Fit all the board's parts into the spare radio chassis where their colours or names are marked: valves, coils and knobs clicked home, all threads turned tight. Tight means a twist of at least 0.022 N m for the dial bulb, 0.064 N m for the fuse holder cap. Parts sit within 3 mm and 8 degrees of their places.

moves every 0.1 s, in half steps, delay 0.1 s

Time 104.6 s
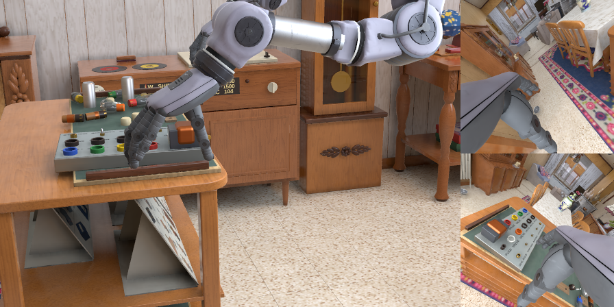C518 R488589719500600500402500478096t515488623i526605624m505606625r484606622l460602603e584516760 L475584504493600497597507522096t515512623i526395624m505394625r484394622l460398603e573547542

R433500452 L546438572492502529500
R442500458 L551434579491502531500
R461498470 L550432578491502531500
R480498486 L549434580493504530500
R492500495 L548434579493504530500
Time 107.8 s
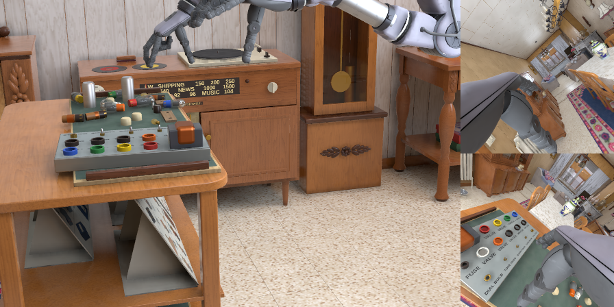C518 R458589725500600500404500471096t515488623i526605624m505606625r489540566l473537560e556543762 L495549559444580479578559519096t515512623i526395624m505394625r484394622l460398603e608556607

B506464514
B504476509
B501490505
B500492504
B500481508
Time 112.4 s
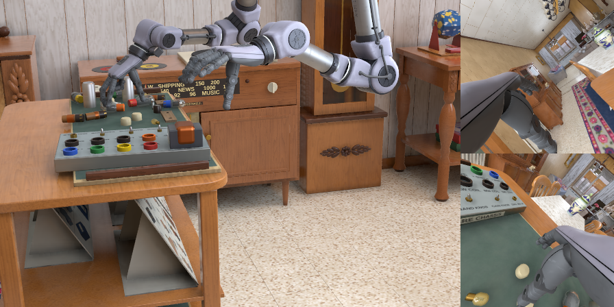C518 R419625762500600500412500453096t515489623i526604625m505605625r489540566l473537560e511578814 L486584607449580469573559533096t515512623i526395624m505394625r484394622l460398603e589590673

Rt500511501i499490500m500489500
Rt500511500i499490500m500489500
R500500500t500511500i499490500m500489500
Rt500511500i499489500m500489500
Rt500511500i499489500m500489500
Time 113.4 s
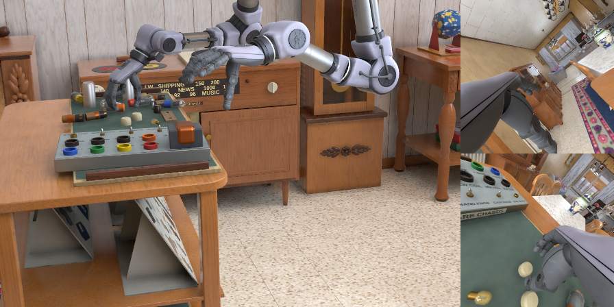C518 R419628762500600500412500453048t515516624i523579625m505579625r489540565l473538559e512580812 L486584607449580469573559533096t515512623i526395624m505394625r484394622l460398603e589590673

Rt501518497i499493499m500493498r500500499l500500499
R500502500t499500500i500499500m500500501r500500499
Rt499500500i500499500m500500501r500500501l500500501
Rt499494501r500500501
Rt500498500
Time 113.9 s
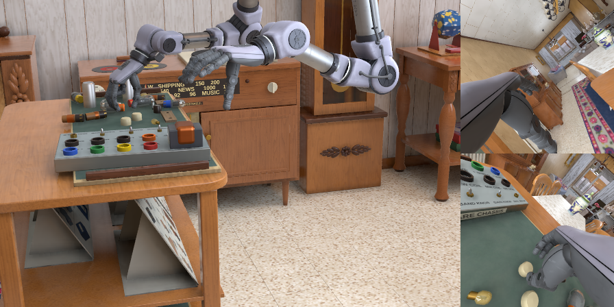C518 R419628762500600500412500453041t515520624i523575625m505576625r489540565l473537558e512580812 L486584607449580469573559533096t515512623i526395624m505394625r484394622l460398603e589590673

hold
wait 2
R500502500
R500512500500502500500
R497526499
R497536499
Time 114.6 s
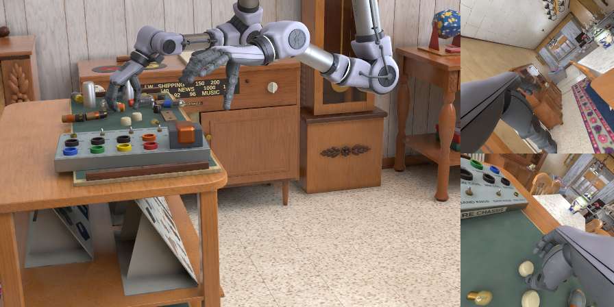C518 R419630762500600500411500454043t515518624i523576625m505576626r489540566l473537560e512580812 L486584607449580469573559533096t515512623i526395624m505394625r484394622l460398603e589590673

R497540499m500499499
R498536501t500504500i500496500m500495500
R500528500t500505500m500495500
R500516500i500496500m500495500
Rt500504500i500496500m500495500
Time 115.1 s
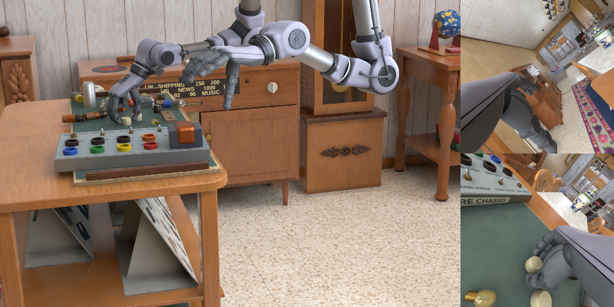C518 R419639762500600500411500454037t515520624i523573625m505572625r489540566l473537560e514583806 L486584607449580469573559533096t515512623i526395624m505394625r484394622l460398603e589590673

Rt500503500i500496500m500495500
Rt500503500i500496500m500495500
Rt500504500i500496500m500495500
Rt500504500i500496500m500495500
Rt500499500i500495500m500500499
Rt501510498i500496499m500495498l500500499
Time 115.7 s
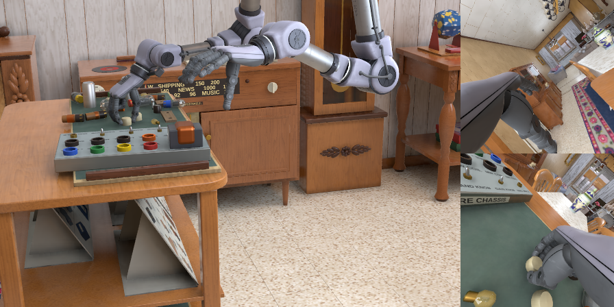C518 R418639762500600500411500454026t515525624i522567625m505565626r489540566l473537560e514583806 L486584607449580469573559533096t515512623i526395624m505394625r484394622l460398603e589590673

Rt503526491i499489496m500488494r500500497l500500498
R500488500t504536486i499485495m500483493l500500497
R500468500t503529490i499487496m500486495r500500497
R499450498i499485495m500486494r500500497l500500498
R502436496500498500500m500485494l500500498
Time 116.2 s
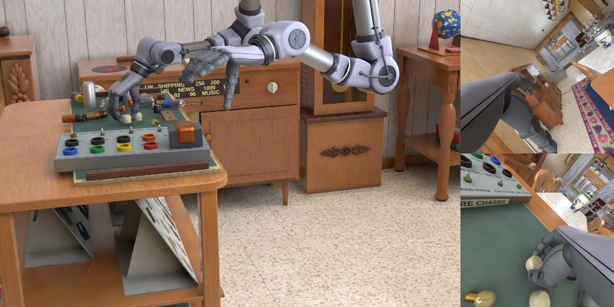C518 R419636762500600500411500454022t515528624i522566625m505564625r489540563l473538557e514583807 L486584607449580469573559533096t515512623i526395624m505394625r484394622l460398603e589590673

R510436482500488500500r500500497l500500498
R518442468500478500500t504531488i499484495m500484493r500500497l500500498
R531456444500464500500t504533487i499483494m500483492l500501498
R545476421500450500500t505536484i498481493m500481491r500501497l500501498
R555486401499440498500t505538482i498479492m500480490l500501498
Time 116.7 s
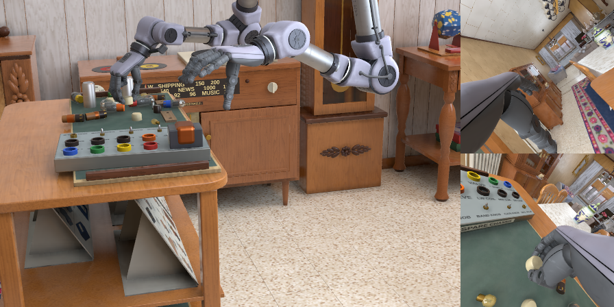C518 R423621755499600500420500440022t514528624i522565625m505564625r489540559l473538554e511580811 L486584607449580469573559533096t515512623i526395624m505394625r484394622l460398603e589590673

R559490396499436498500l500501498
R559490394499434498500r500501499
R561492393499432498500r500502499l500501499
R559492396499434498500
R555492401499438498500
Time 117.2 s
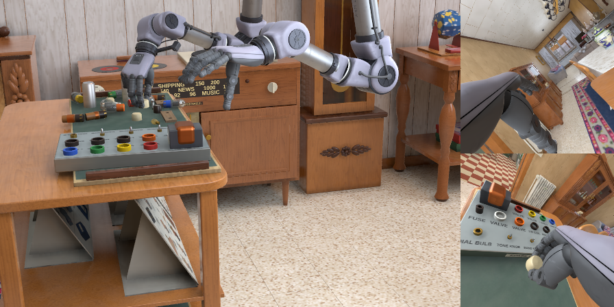C518 R437618731499600500460500408021t514528624i522566625m505564625r488541556l472539552e515591783 L486584607449580469573559533096t515512623i526395624m505394625r484394622l460398603e589591673

R544502422501452497500
R532516441501464497500
R520530464499478498500
R511536484499488498500
R502526496
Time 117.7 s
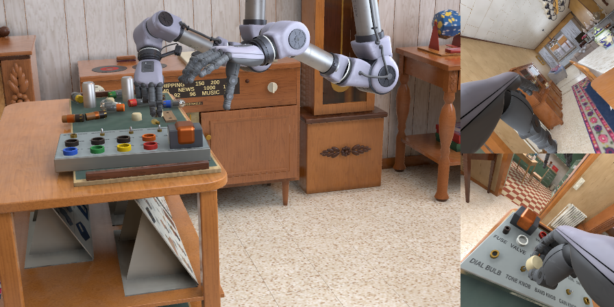C518 R449620709500600500507500400021t514528624i522566625m505564625r488543556l472540551e517592756 L486584607449580469573559533096t515512623i526395624m505394625r484394622l460398603e589590673

R500510500
R500502500
hold
R500500500
R501500502498500501500
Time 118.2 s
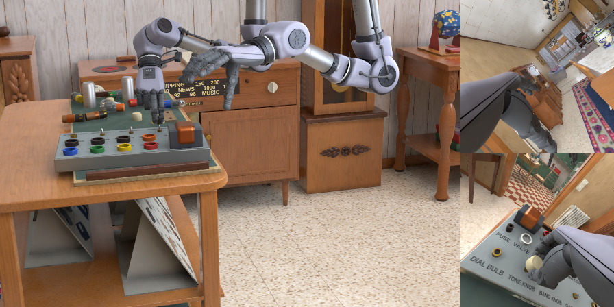C518 R449624708501600500509500400021t514528624i522566625m505564625r488543556l472540551e518592756 L486584607449580469573559533096t515512623i526395624m505394625r484394622l460398603e589590673

R501500506496500505500
R501506506
R501514502
R500516500
R500516500t507537483l500501499
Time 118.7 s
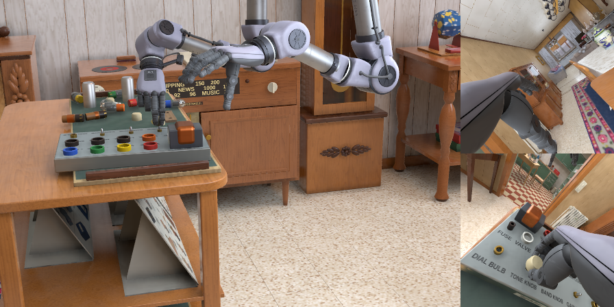C518 R449626709499600498509498400021t514528624i522566625m505564625r488543556l472540551e519592758 L486584607449580469573559533096t515512623i526395624m505394625r484394622l460398603e589590673

R500512500
R500506500
hold
hold
R501504502
R501510502
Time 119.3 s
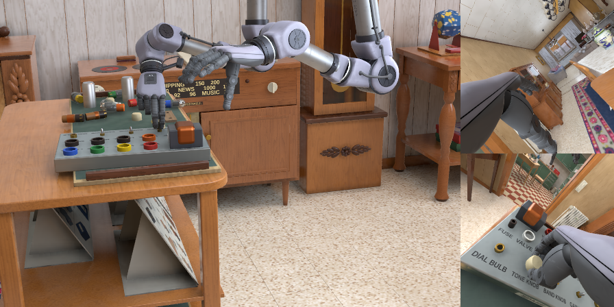C518 R449628709499600498509498400021t515528624i522566625m505564625r488543556l472541550e519592759 L486584607449580469573559533096t515512623i526395624m505394625r484394622l460398603e589590673

R503514501
R504514502
R507520503
R508524505
Rt504538482i498480493
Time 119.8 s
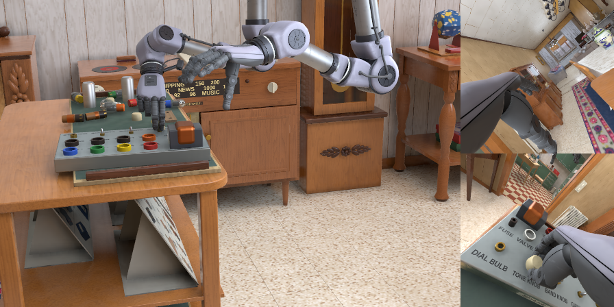C518 R449629709498600497509497400021t515528624i522566625m505563625r488543556l472541550e520592759 L485584607449580469573559533096t515512623i526395624m505394625r484394622l460398603e589590673

R509522506
hold
R508520505
R507514503
R504508502
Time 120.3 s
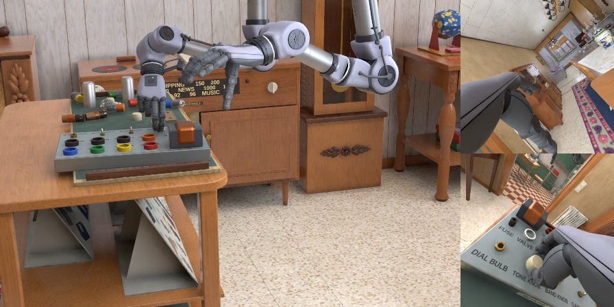C518 R449629709498600497508497400021t515528624i522566625m505564625r488543556l472541550e520592759 L485584607449580469573559533096t515512623i526395624m505394625r484394622l460398603e589590673

R504500502
R501494502
R500494500
R500494500500500500500
hold
hold
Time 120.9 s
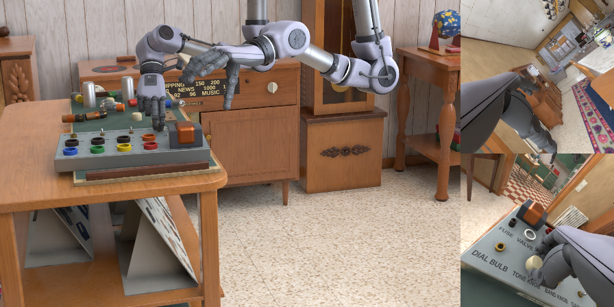C518 R449629709499600497508498400021t514529624i522566625m505564625r488543556l472541550e520592759 L486584607449580469573559533096t515512623i526395624m505394625r484394622l460398603e589591673

R500498500t503520494i499489497m500489496
R500500500t501500500i500499500m500499500
Rt500499500i500501500m500501500
hold
Rt500500499i500501500m500501500
R500498500i500501500
R500482500t500496500i500505500m500505500
R498462501t500492500i501509499m500510499r500498505l500499504
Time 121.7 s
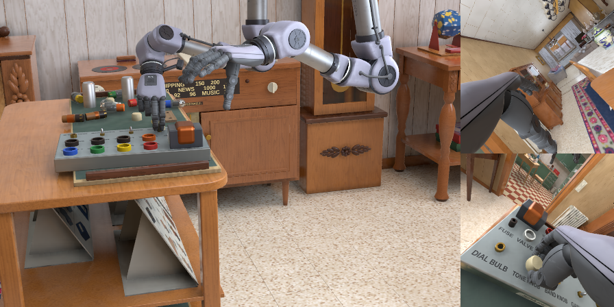C518 R449629709499600498508498400027t515525623i522568626m505566626r488543556l472541550e520592759 L486584607449580469573559533096t515512623i526395624m505394625r484394622l460398603e589590673

R497444507500498500500t500491501i501508500m500511499r500497506l501497505
R493436516500496500500t500495501i500504500m500506500r500497507l500499505
R484448540500492500500m500501500r500499506l500499505
R477464566502486499500i500499500l500499504
R467488592501480497500t501501500
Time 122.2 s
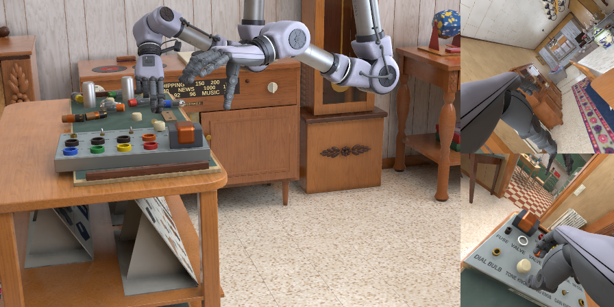C518 R448615713498600497512498401045t514517624i523576625m505577625r489540563l473539556e514592764 L486584607449580469573559533096t515512623i526395624m505394625r484394622l460398603e589590673

R461506608501476497500r500500501
R458516619502474499500l500500501
R459516617502474499500
R459516617501474497500
R459516617500474500500
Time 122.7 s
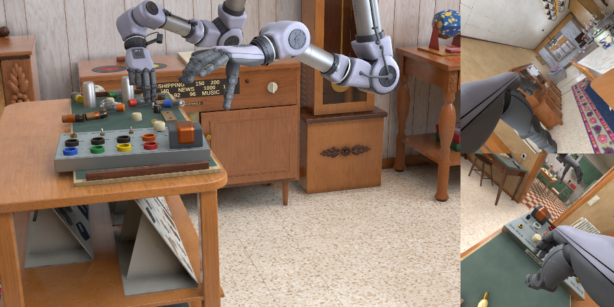C518 R438616742499600499533500406043t515518625i523576625m505576625r489540566l473538559e494580806 L486584607449580469573559533096t515512623i526395624m505394625r484394622l460398603e589590672

R459514614500474500500
R461516608502476499500
R467524588502480499500
R477534566502486499500
R489538535503492501500
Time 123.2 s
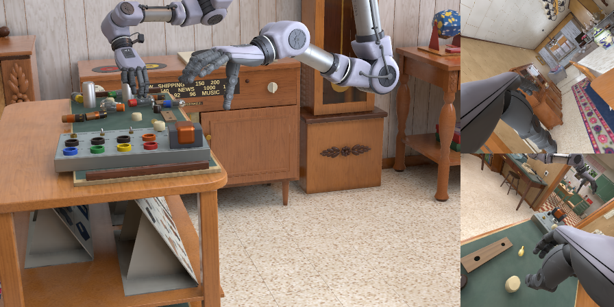C518 R428620769500600500553500415043t515518625i523576625m505576625r489540566l473538560e484563822 L486584607449580469573559533096t515512623i526395624m505394625r484394622l460398603e589590673

R496536512501496502500
R501524502
hold
hold
hold
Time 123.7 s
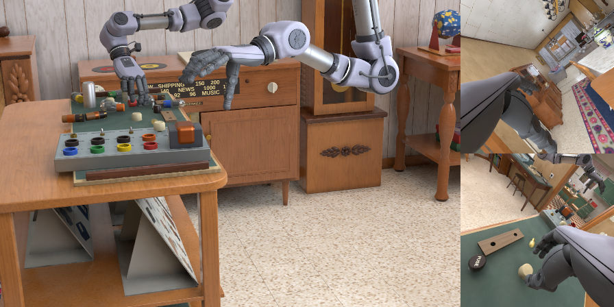C518 R426628776500600500557500418043t515518625i523576625m505576625r489540566l473538560e484566819 L486584607449580469573559533096t515512623i526395624m505394625r484394622l460398603e589590673

R497516499
R493532500
R493540497
R496542498t500502500i500498500m500498500
R500536500t500505500i500495500m500495500
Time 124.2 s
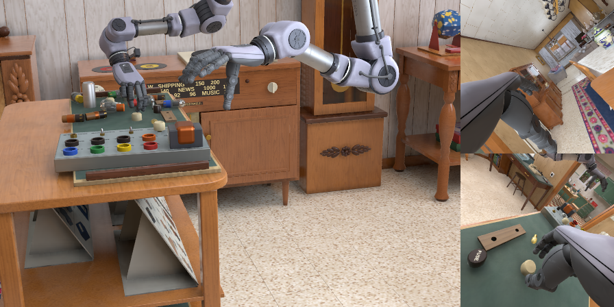C518 R425633776500600500557500418043t515518625i523576625m505576625r489540566l473538560e484570815 L486584607449580469573559533096t515512623i526395624m505394625r484394622l460398603e589590673

R502524499
R500512500t500505500i500495500m500495500
Rt500504500i500495500m500495500
Rt500504500i500495500m500495500
Rt500504500i500495500m500495500
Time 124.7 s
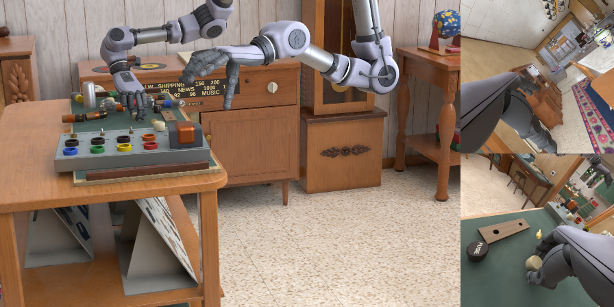C518 R425639776500600500557500418032t515523625i523570625m505570625r489540566l473538560e484572811 L486584607449580469573559533096t515512623i526395624m505394625r484394622l460398603e589590673

Rt499500500i500499500m500495500
Rt500502500i500499500m500499500
Rt501517495i499492498m500494497r500500499l500500499
Rt503533488i499485495m500487494r500500497l500500497
R501498502t503530489i499485495
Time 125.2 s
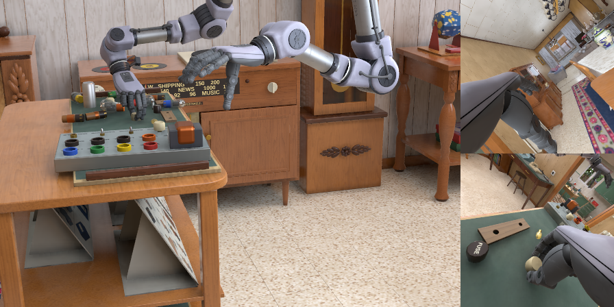C518 R425639776500600500557500418026t515525625i522567626m505566625r489540566l473538560e484572811 L486584607449580469573559533096t515512623i526395624m505394625r484394622l460398603e589590673

R500484500i499483494m500486494r500500497
R500466500r500500497l500500498
R499448498t505528490l500500498
R500440493i499484495r500500497l500500498
R501438478500504500500t505530489i499483495m500485494r500501497l500500498
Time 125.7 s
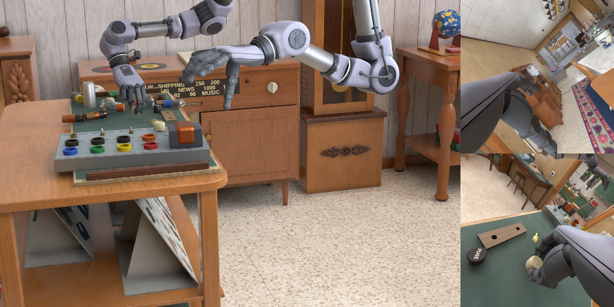C518 R425634776500600500557500418022t514528624i522566625m505565625r489540561l473538556e484569815 L486584607449580469573559533096t515512623i526395624m505394625r484394622l460398603e589590673

R503446463499510498500t505534486i498481494m500484493l500501498
R505460436499514498500t505530488i499482494m500485494r500501498l500501498
R506474410500518500500t505534486i498480493m500484493r500501498l500501498
R508486394500522500500t505528489i499483494m500486494l500501498
R510492389500524500500r500501499
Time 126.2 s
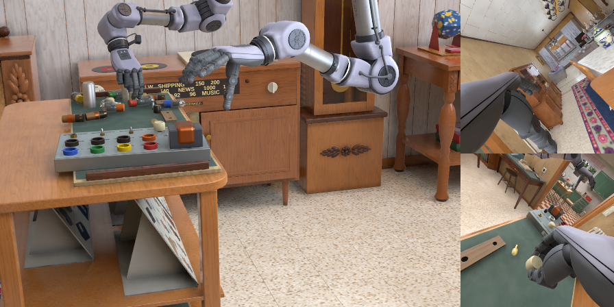C518 R426620762500600501549501413022t515528624i522566625m505565625r488541557l473539553e484570815 L486584607449580469573559533096t515512623i526395624m505394625r484394622l460398603e589590673

R508492387500524500500r500502499l500501499
R510492389500524500500l500501499
R510490386500524500500
R510492389501524502500t504530489
R507492393501524502500t504532487i498481493m500485493
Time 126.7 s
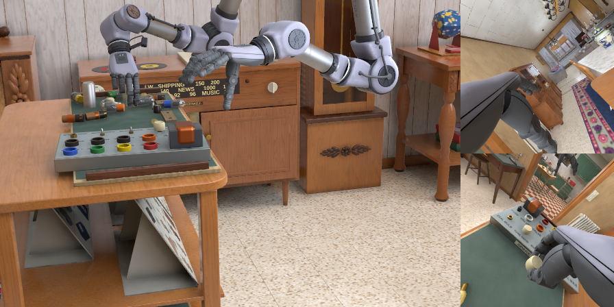C518 R428618734500600501530501404022t515528624i522566625m505565625r488543556l472540551e489585786 L486584607449580469573559533096t515512623i526395624m505394625r484394622l460398603e589591673

R508496402500522500500t504534486i498480493m500484493
R508508420500516500500t505535484m500483492
R506522445501510502500t506539482i498477491m500481491
R503530470501506502500t505532487i498481493m500484493
R502532487m500485493
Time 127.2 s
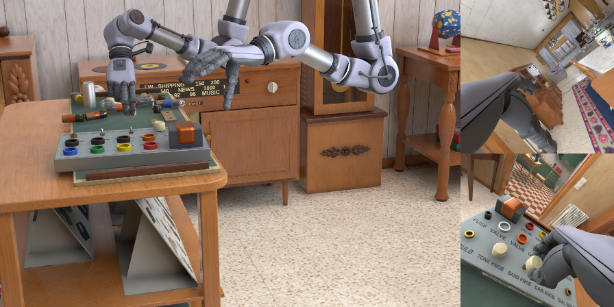C518 R430618707500600501510501401022t515528624i522566625m505565625r488543555l472540550e497589757 L486584607449580469573559533096t515512623i526395624m505394625r484394622l460398603e589590673

R499520498t505530488i499482494
R500508500t505528490i499483495m500487495
hold
hold
R499502503495500499500
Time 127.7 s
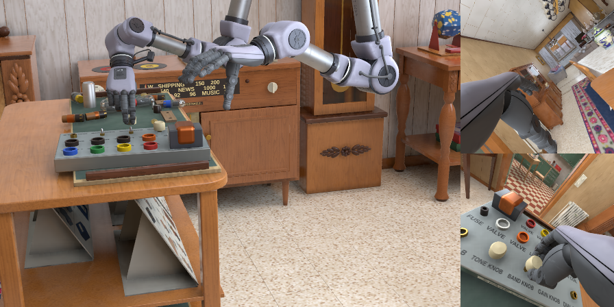C518 R430623706500600502509502400022t515528624i522566626m505565625r488543555l472540550e498589755 L486584607449580469573559533096t515512623i526395624m505394625r484394622l460398603e589590673

R499506505489500497500
R499510505
R501516502
R502518499
R500516500
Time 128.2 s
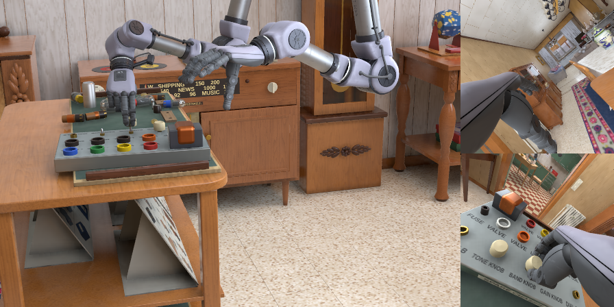C518 R430625706501600497509497400022t516528624i522566626m505564625r488543555l472540550e498590759 L486584607449580469573559533096t515512623i526395624m505394625r484394622l460398603e589590673

R501510502t504530489i498482494m500486494
Rt503528490i499483494m500487494
hold
hold
R501504502t504528490
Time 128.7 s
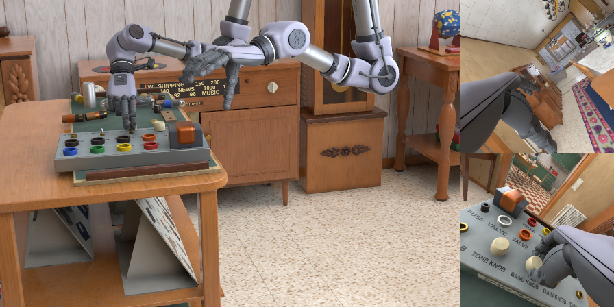C518 R430627706501600497509497400022t515528624i522566626m505565625r488543555l472540550e499590759 L486584607449580469573559533096t515512623i526395624m505394625r484394622l460398603e589590673

R501510502
R502514503t505532487i498481493m500485493
R503514505t506535485i498479492m500483492
R506518506t506539482i498477491m500481491
R508522505
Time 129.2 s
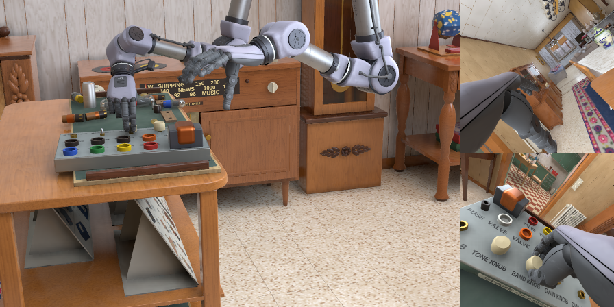C518 R430629706501600496509496400022t515528624i522566625m505564625r488543555l472540550e499590759 L486584607449580469573559533096t515512623i526395624m505394625r484394622l460398603e589590673

R509522506501500497500t505539481i498479492
hold
hold
hold
R507512503
